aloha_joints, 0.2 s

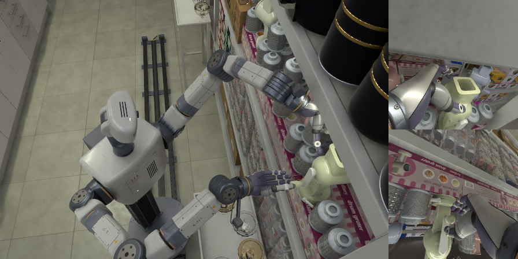R joints 113 6 -84 82 76 -39 -117, 605 222 211, 74 63 23, -11 45 -89, 46, tips 15 17 124, 21 77 125, 4 77 125, -12 78 122, -27 80 109. L joints -21 139 51 73 95 -56 96, 648 323 378, 71 -44 -55, -60 -78 -15, 84, tips 15 3 124, 24 -97 126, 6 -97 125, -10 -40 66, -21 -39 59. Torso joints 844. Base. Camera 641 -224 1085, -39 40 -83, 76 64 -5
[-0.374, 2.423, 0.891, 1.282, 1.665, -0.976, 1.678, 0.88, 0.015, 0.003, 0.124, 0.024, -0.097, 0.126, 0.006, -0.097, 0.125, -0.010, -0.040, 0.066, -0.021, -0.039, 0.059, 1.968, 0.104, -1.467, 1.423, 1.321, -0.681, -2.035, 0.47, 0.015, 0.017, 0.124, 0.021, 0.077, 0.125, 0.004, 0.077, 0.125, -0.012, 0.078, 0.122, -0.027, 0.080, 0.109, 0.844, 0.000, 0.000, 0.000]

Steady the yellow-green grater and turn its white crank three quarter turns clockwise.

[-0.421, 2.445, 0.904, 1.271, 1.634, -0.950, 1.714, 0.86, 0.015, 0.000, 0.124, 0.024, -0.095, 0.126, 0.006, -0.094, 0.125, -0.010, -0.040, 0.066, -0.021, -0.039, 0.059, 1.963, 0.078, -1.467, 1.378, 1.334, -0.675, -2.062, 0.46, 0.015, 0.019, 0.124, 0.021, 0.075, 0.125, 0.004, 0.075, 0.125, -0.012, 0.076, 0.122, -0.027, 0.078, 0.109, 0.844, 0.000, 0.000, 0.000]
